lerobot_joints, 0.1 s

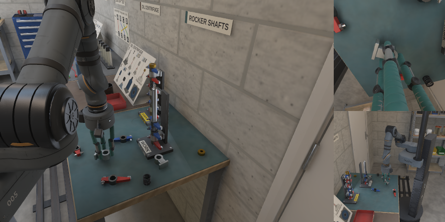R joints -9 -86 53 117 -4 11 -54, 189 352 49, 0 1 -100, 54 84 1, 33. Torso joints 869. Base. Camera 428 -250 608, -1 86 -51, 100 3 3
{"j1.pos": -8.9, "j2.pos": -86.0, "j3.pos": 53.0, "j4.pos": 117.0, "j5.pos": -4.0, "j6.pos": 10.8, "j7.pos": -53.9, "grip.pos": 26, "t1.pos": 868.7, "forward.pos": 0.0, "left.pos": 0.0, "turn_left.pos": 0.0}

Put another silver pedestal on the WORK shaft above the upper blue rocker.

{"j1.pos": -5.8, "j2.pos": -88.6, "j3.pos": 44.4, "j4.pos": 119.9, "j5.pos": -10.8, "j6.pos": 14.6, "j7.pos": -38.2, "grip.pos": 20, "t1.pos": 868.7, "forward.pos": -0.1, "left.pos": 0.0, "turn_left.pos": 0.0}
